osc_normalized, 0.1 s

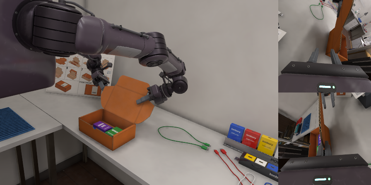R 565 -93 956, -37 74 -55, 83 0 -55, 3. L 589 154 920, -22 -81 -54, -83 -14 55, 40. Base. Camera -207 -679 1387, 74 57 -37, 63 -77 8

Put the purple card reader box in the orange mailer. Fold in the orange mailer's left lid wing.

[0.000, 0.000, 0.000, 0.000, 0.000, 0.000, 1.00, -0.060, -0.027, 0.044, -0.024, 0.000, -0.028, 0.27, 0.000, 0.000, 0.000]
